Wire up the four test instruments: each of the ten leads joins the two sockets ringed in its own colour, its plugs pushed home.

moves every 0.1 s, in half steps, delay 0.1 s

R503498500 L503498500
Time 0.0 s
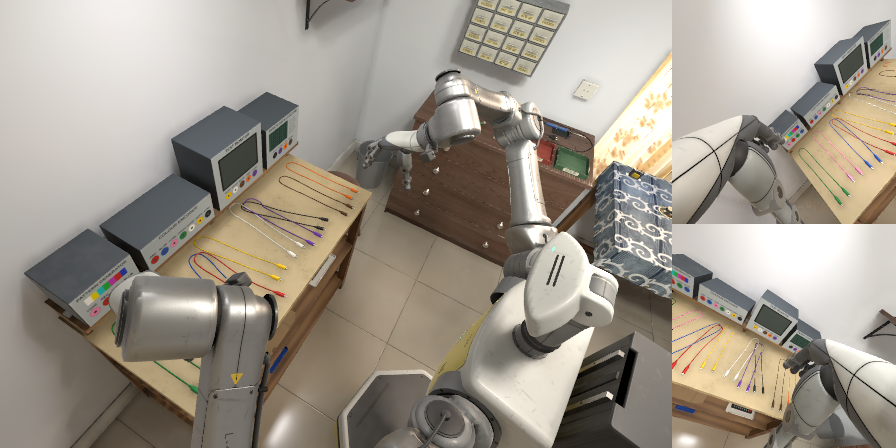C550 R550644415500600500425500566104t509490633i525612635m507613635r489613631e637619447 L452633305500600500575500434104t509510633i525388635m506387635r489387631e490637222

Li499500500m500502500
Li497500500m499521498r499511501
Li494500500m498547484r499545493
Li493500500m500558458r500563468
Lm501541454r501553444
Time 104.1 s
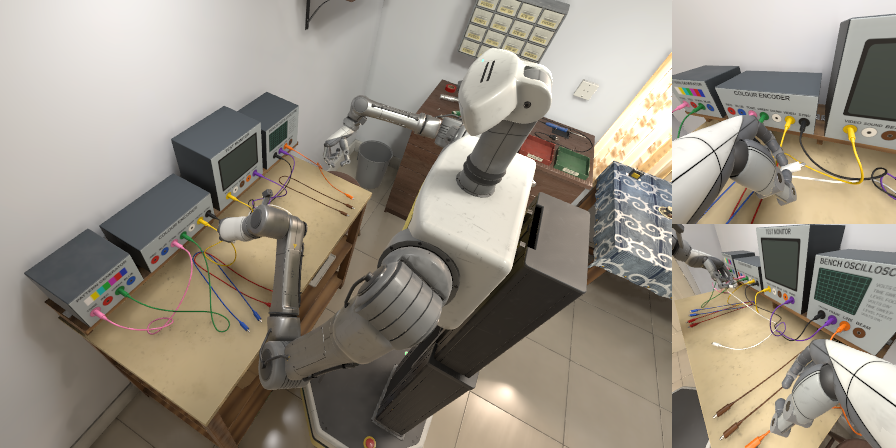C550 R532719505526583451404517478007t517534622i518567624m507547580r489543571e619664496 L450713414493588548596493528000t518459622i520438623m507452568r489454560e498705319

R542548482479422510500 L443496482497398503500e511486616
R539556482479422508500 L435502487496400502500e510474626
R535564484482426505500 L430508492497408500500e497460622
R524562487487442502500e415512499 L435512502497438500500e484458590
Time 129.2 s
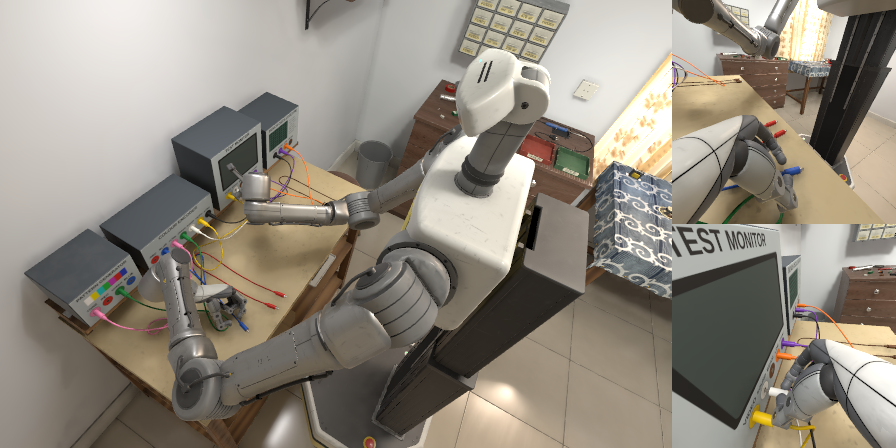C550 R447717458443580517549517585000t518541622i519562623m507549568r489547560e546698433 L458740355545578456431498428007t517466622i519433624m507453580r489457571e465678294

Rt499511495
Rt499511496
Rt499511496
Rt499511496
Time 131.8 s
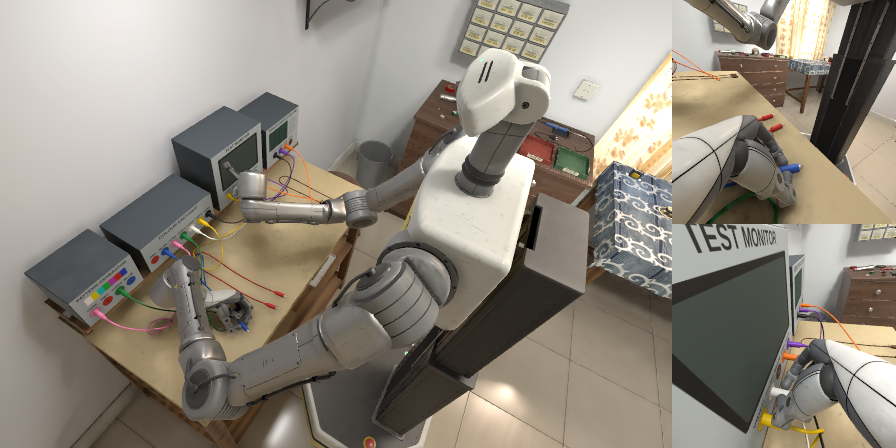C550 R445717459443580517549517585001t518540622i519565623m507548568r488547560e544697433 L463747355545578456431499428000t518461622i519437624m507453579r489457571e468682294

R507486498 L503486500t501489495i502511494r500500497
R524472495500492500500t500497500m500500501r500499501 L494464500500484503500t500492497i501508496m500500497r500500497
R551452490500478500500t500497500i499500500m500499506r500498505e540518527 L484438499500456506500t500495499i500505498m500500497r500500497
R576448493497462500500m500498508r501497507e572528546 L473424496497430509500t500495499i501505498m500500497r500500497
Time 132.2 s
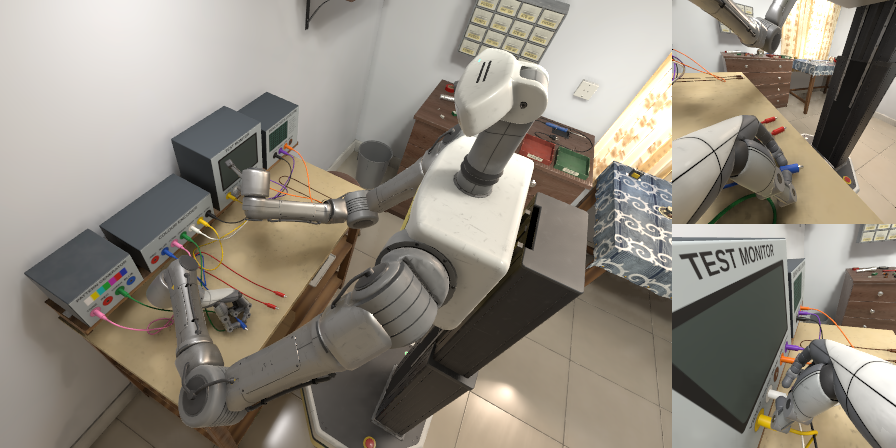C550 R450712458442580513543517589006t517536622i519568623m507548570r488546562e549699435 L461741355549579462442497419000t518460622i519438624m507453575r489456567e468679287

R591462501494444497500i500499501m500499508r501498507e599530561 L465426497495414511500t500493498i501507497m500500497r500499497
R601482513491428495500t500499500m500500506r500499506e622524578 L458436498490404513500t501492497i502508496m500500497r500499497
R604494524490416493500m500500502r500500504e638510596 L455446498488402513500t501491497i502509496m500500497r500499497
R601502530488410492500m500500502e641490607 L455452498488402510500t501490496i502510495m500500497r500499497
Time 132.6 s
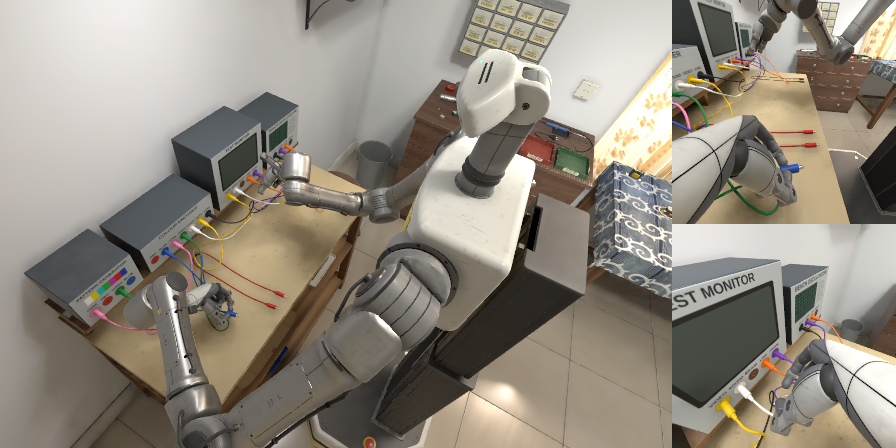C550 R469707458446582481498522598006t517535622i519567624m507547578r489543570e573704451 L453728356556582491503488401000t518460622i519438624m507453571r489455563e475674266

R597506532488406489500m500500502e633466613 L455458498487400507500t501489496i502511494m500499497e552496431
R591510535493404487500 L453464497490400504500t501489496r500499499e557510449
R587512536496402490500 L453468497493400504500t501489496m500499499r500499499e560528469
R584514536498402496500 L455470498497402503500t501489496e565550490
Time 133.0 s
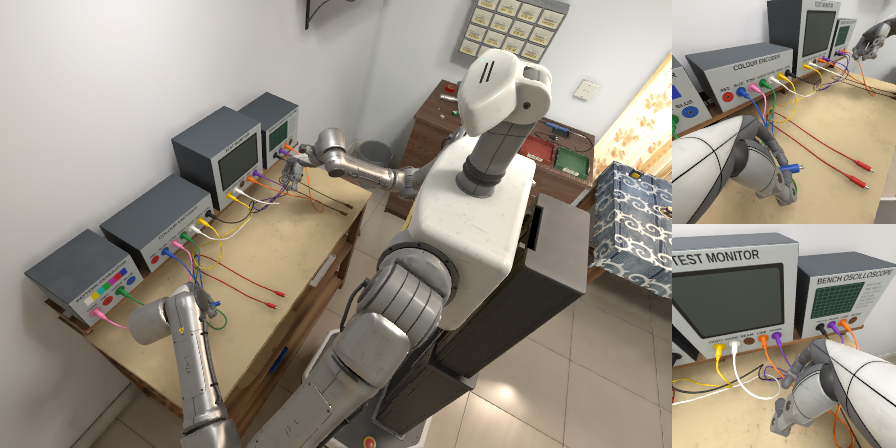C550 R489709463478584450439529574006t517534622i519567624m507547580r489544571e599694474 L442720356548585523567482428000t518460622i520438623m507452568r489454561e486675254

R584518536500402500500 L453474500502400504500e573574517
R580520538499404504500e560420568 L453478500506398508500
R579524539496408510500e542432551 L453482500507398513500
R579526539492410514500e526444539 L452484501507398515500
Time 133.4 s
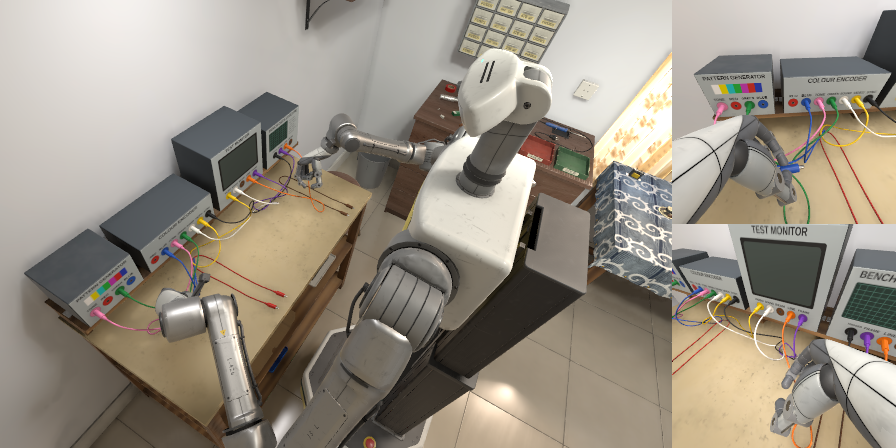C550 R508714470513584447405527518006t517534622i519567624m507547580r489544571e613678488 L431715357517585550599487489000t518460622i520438623m507452568r489454560e501692262

R576528539488412516500e508458530 L451488505506400520500
R576532539485414516500e486474523 L449492510503400523500
R577538541481414515500e468486516 L444498513499400521500
R579546542480414512500 L438502518496402518500
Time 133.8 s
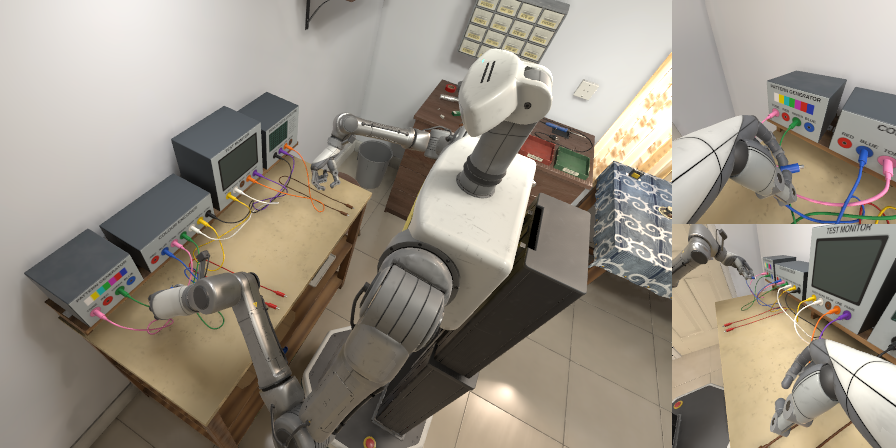C550 R525721478536582454411514456006t517534622i519567624m507547580r489544571e612672493 L417713358469582548582499557000t518460622i520438623m507452568r489454560e510708291

R576554542479414508500 L433508527493408516500e456500657
R567564537482422505500 L434514528493430513500e429480612
R553570528487436502500e432500507 L437514526496462507500e435474565
R537560516493456499500e445496506 L452512515
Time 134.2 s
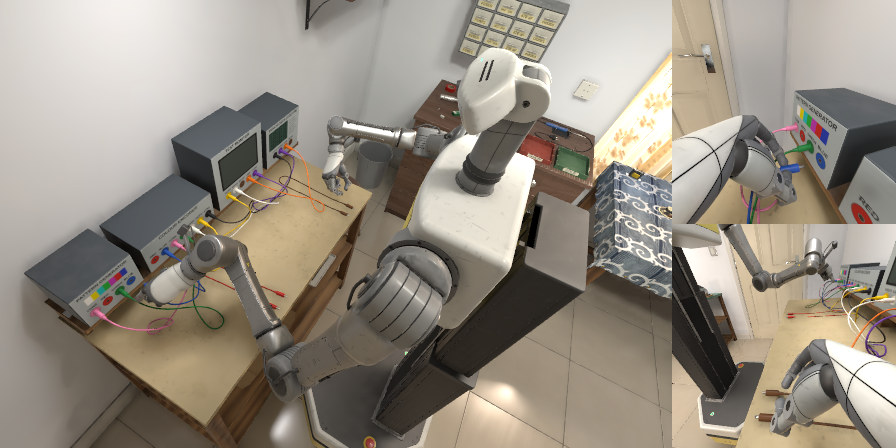C550 R539735487553579468447502415006t517534622i519567624m507547580r489544571e601672494 L402716363444580523546507589000t518460622i520438623m507452568r489454560e500706314

R519534507 L475506509
R507514498501494499500 L492502503
Lt501492498i500508497
Lt501495499i499505498
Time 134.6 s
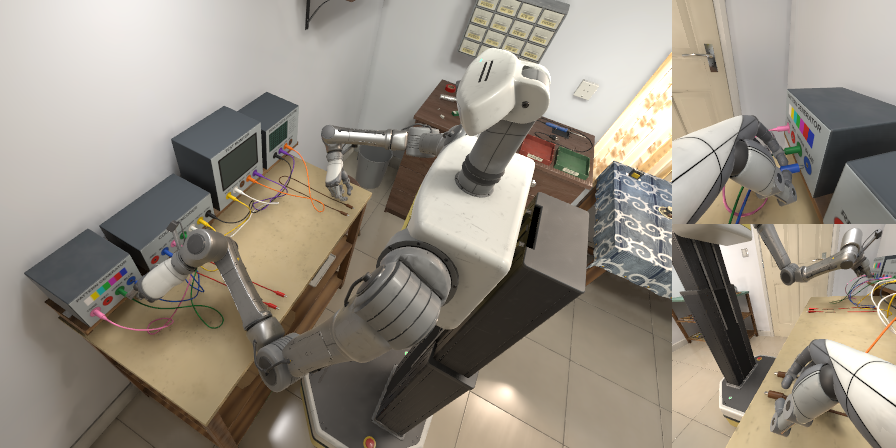C550 R542740488557578473455501411006t517534622i519567624m507547580r489544571e597672494 L399717365444580522545507589000t518460622i520438624m507452568r489454560e497705316

Li500505498
Lr500500501
hold
hold
R500496497 L500498494
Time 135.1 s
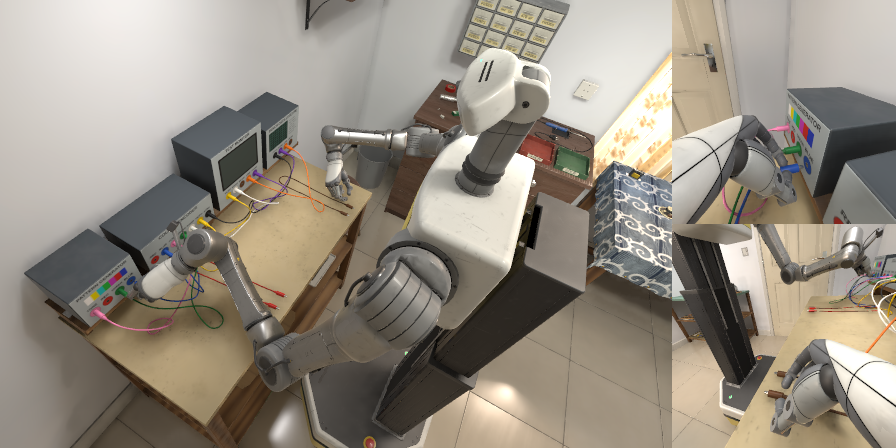C550 R542740488557578473455501411006t517534622i519567624m507547580r489544571e597672494 L399717365444580522545507589000t518460623i519438624m507452568r489454561e497705316

R498496496
hold
R500498497
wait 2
L499500499
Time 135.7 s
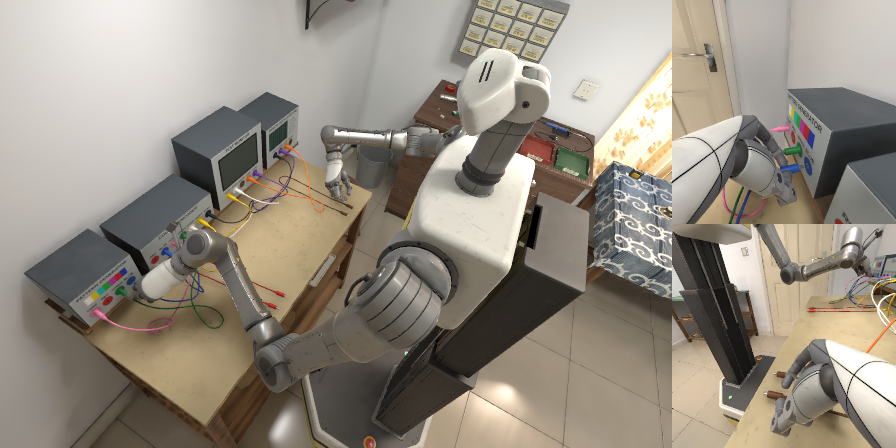C550 R542740488557578473455501411006t517534622i519567624m507547580r489544571e597672494 L399717364444580522545507589000t518460623i519438624m507452568r489454561e497705316

L496500502
L492498503
L492498503
L493498502
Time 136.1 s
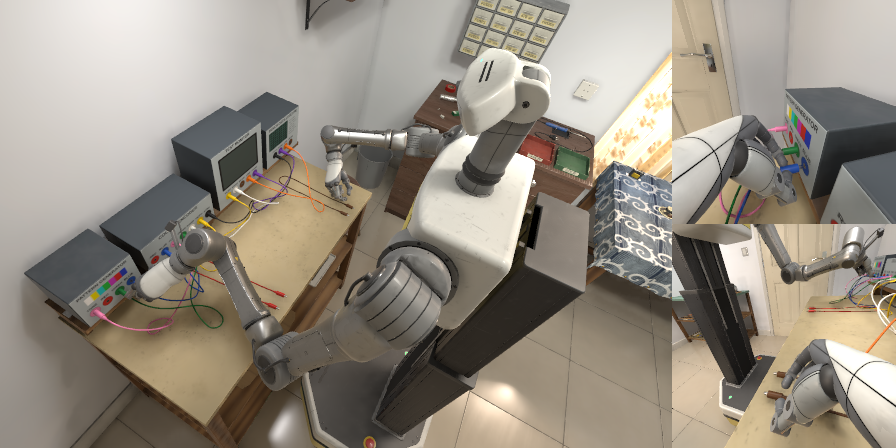C550 R542740488557578473455501411006t517534622i519567624m507547580r489544571e597672494 L397717365444580522545507589000t518460623i519438624m507452568r489454561e496704317

L494498500
L497498500500500500500
Lt501494498i501507497
Lt501492497i501508496
